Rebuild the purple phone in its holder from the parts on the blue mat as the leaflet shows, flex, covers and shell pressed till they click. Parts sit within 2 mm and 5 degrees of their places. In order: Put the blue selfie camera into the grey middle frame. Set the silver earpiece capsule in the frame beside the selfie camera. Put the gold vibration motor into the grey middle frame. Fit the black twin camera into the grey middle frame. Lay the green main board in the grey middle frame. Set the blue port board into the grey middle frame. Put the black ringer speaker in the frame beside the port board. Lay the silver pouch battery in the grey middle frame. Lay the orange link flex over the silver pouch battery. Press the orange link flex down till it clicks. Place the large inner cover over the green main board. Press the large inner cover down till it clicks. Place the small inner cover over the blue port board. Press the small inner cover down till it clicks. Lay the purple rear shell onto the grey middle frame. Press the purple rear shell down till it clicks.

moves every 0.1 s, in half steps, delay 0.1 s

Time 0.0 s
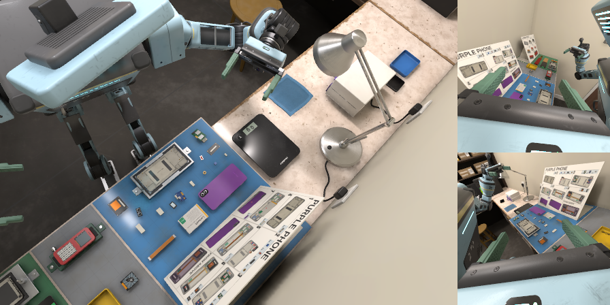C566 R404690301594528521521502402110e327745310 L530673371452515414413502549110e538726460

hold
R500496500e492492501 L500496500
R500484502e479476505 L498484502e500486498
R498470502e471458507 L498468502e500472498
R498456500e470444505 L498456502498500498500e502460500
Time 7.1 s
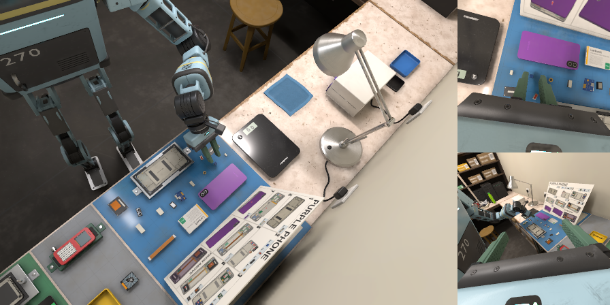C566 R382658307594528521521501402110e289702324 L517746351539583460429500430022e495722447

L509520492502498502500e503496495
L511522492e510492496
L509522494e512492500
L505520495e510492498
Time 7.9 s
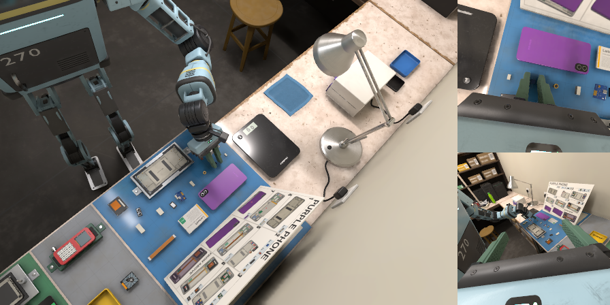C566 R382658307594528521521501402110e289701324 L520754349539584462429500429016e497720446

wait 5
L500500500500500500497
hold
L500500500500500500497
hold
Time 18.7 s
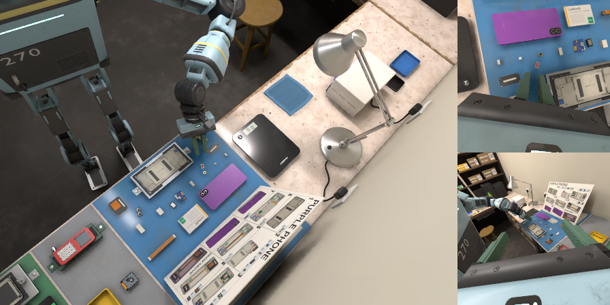C566 R382658307594528521521501402110e289701324 L506747355520584450407500464016e520687455

L504502473498510500500
L502506488500504500500
hold
L500500498
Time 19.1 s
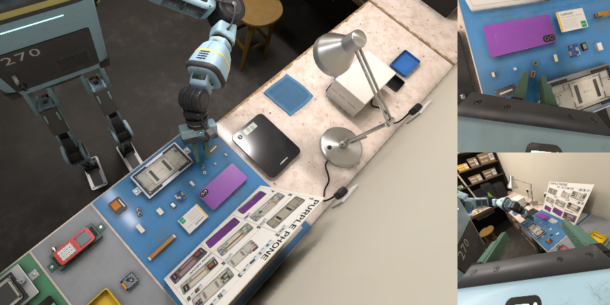C566 R382658307594528521521502402110e289701324 L507748349516584448404501471022e519688451

hold
hold
hold
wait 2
L501508496500502500494
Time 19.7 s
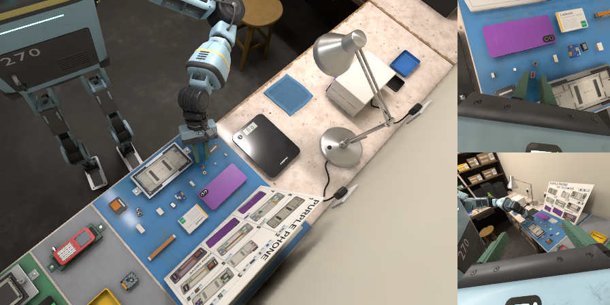C566 R382658307594528521521501402110e289701324 L506748349517584448404501471022e519689451

L504516489
L504520485500500500500
L504520485
L504520487
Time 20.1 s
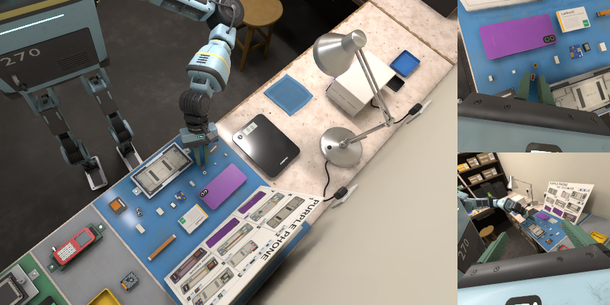C566 R382658307594528521521502402110e289701324 L507751347516584448404501471016e519691448

L502518489
L501514496
L502510500
hold
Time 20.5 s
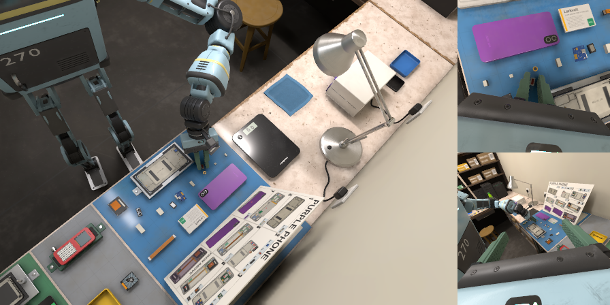C566 R382658307594528521521502402110e289701324 L508754345516584448404501471016e518693447

L500502498
hold
L500500500
hold
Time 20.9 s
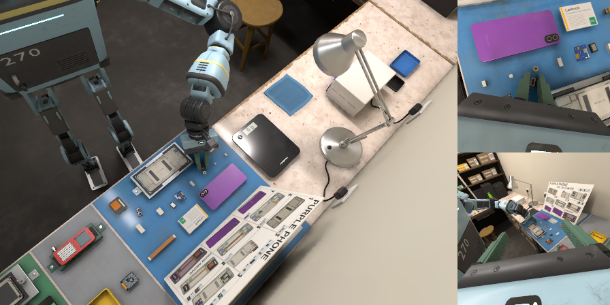C566 R382658307594528521521501402110e289701324 L508755345516584448404501471016e518693447

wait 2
L500500500500500500497
L500500500500500500496
hold
L500500500500500500497
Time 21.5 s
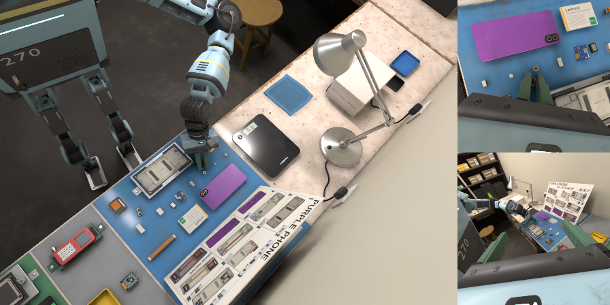C566 R382658307594528521521501402110e289701324 L508755345516584448404501471012e518693447

hold
L500500500500500500497
hold
hold
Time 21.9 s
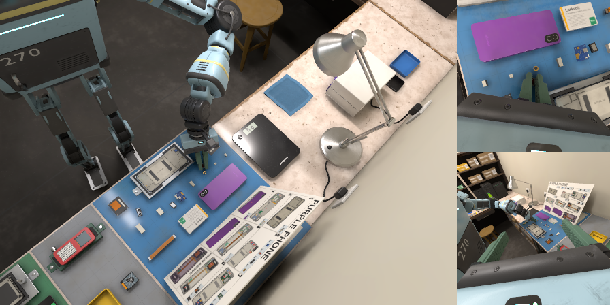C566 R382658307594528521521501402110e289701324 L508755345516584448404501471008e518693447

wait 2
L500490500
L498478500500498500500
L490466504500492500500
L479464509500484500500e504492497
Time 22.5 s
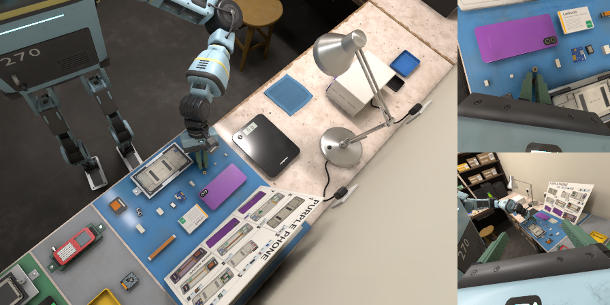C566 R382658307594528521521501402110e289701324 L507752345517584448405501470008e518692447

L470474513500478500500
L462484516500472500500
L458494517500468502500
L458498517500468502500
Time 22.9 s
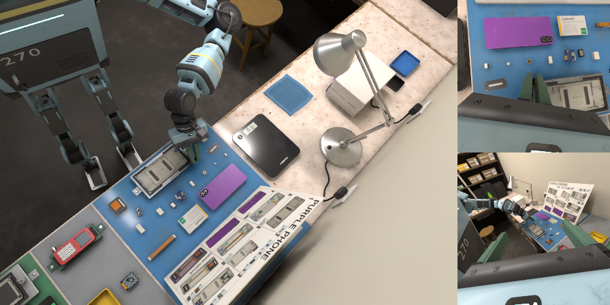C566 R382658307594528521521502402110e289701324 L500746348526584452412500453008e518693446

L462502516502470500500
L466502516502474500500
L470506513500478500500
L475508510500482500500
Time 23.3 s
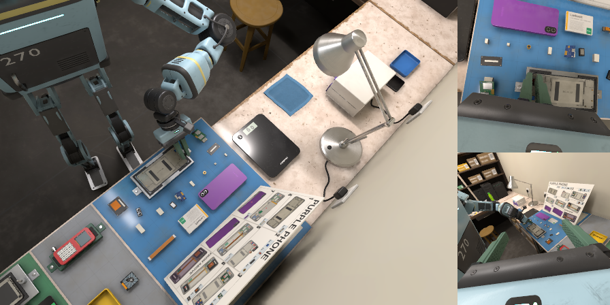C566 R382658307594528521521502402110e289701324 L491747352536584460426500433008e513701440

L487512506502490500500
L496512501
L500508500
L500504500
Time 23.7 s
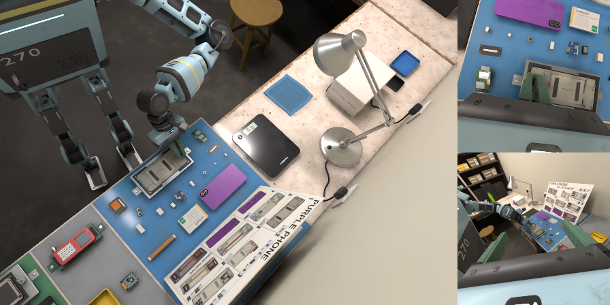C566 R382658307594528521521501402110e289701324 L490749353538584462429501430008e512704438

hold
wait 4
L500500502
L500502502500498498500
L500506502
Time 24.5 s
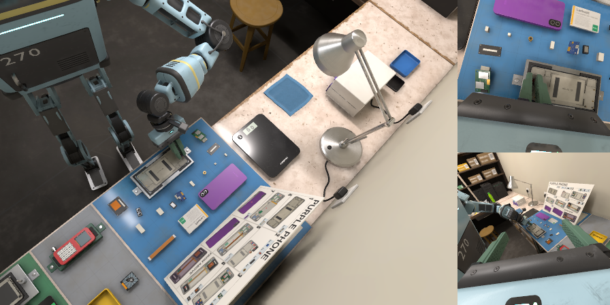C566 R382658307594528521521501402110e289701324 L490749353538584462429501430008e511704438

L500506500500500500500
L500504500
L500504500
hold
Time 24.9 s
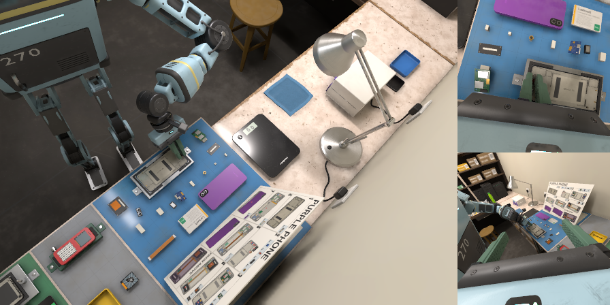C566 R382658307594528521521502402110e289701324 L490750353539584462429501429008e511704439

hold
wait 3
L500500500500500500505
hold
hold
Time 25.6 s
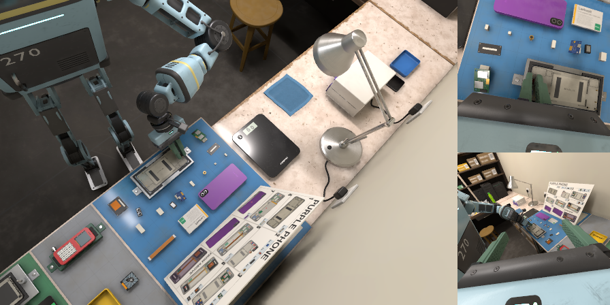C566 R382658307594528521521501402110e289701324 L490750353539584462429501429013e511704439

hold
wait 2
L500490500
L506482497
L522478486
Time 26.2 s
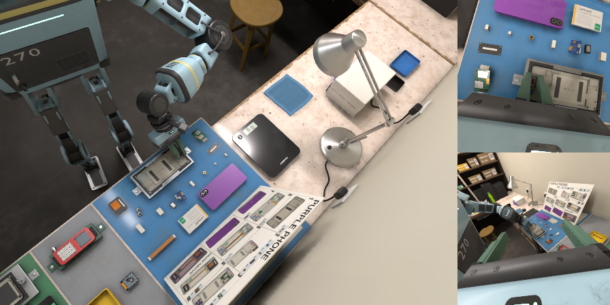C566 R382658307594528521521502402110e289701324 L490749353539584462429501429013e512704438

L539482478498500500500e515478494
L552488469
L557494466500500498500
L552496469
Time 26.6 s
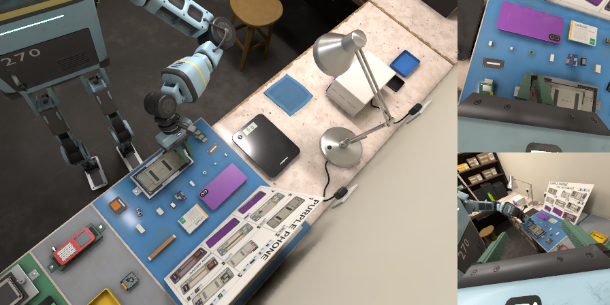C566 R382658307594528521521502402110e289702324 L497746349539584462429500429013e514700437

L541500475498500500511
L528500483
L517500491
hold
